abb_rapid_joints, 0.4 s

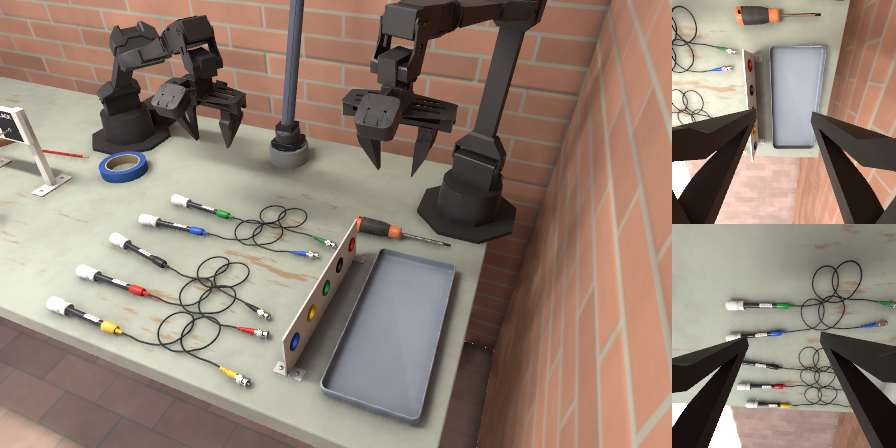R joints 63 47 20 0 117 61, 292 -5 203, -4 -7 -100, -4 100 -7, 66. L joints 18 -7 90 0 99 17, 358 374 267, -2 1 -100, 2 100 1, 50. Camera 935 519 628, -72 -30 -62, -38 92 0
T_ROB_R: MoveAbsJ [63.4,46.8,20.5,0.2,117.3,61.3], vmax, fine, tool0;
T_ROB_R: g_MoveTo 66.0;
T_ROB_L: MoveAbsJ [18.0,-7.3,90.2,-0.3,98.6,16.9], vmax, fine, tool0;
T_ROB_L: g_MoveTo 50.1;

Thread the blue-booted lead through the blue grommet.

T_ROB_R: MoveAbsJ [61.0,29.4,48.9,0.2,104.0,58.7], vmax, fine, tool0;
T_ROB_L: MoveAbsJ [24.3,-3.2,91.3,-2.5,99.4,10.9], vmax, fine, tool0;
